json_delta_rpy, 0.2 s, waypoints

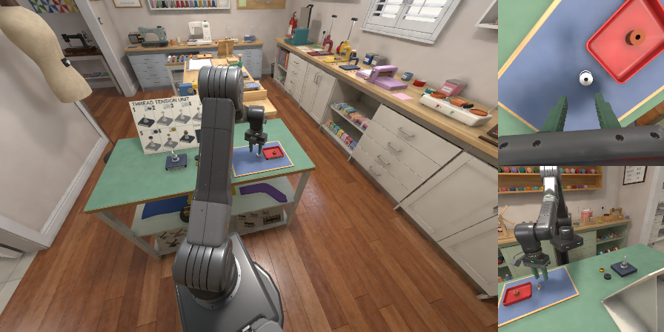R 512 -408 65, 0 0 -100, -80 -59 0, 40. Base. Camera -97 -40 675, 61 -33 -72, -47 -88 0

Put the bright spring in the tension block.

{"arm": {"position": {"x": 3.8, "y": -24.7, "z": -30.0}}, "base": {"forward": 0.6, "left": -0.6, "turn_left": 0.0}}
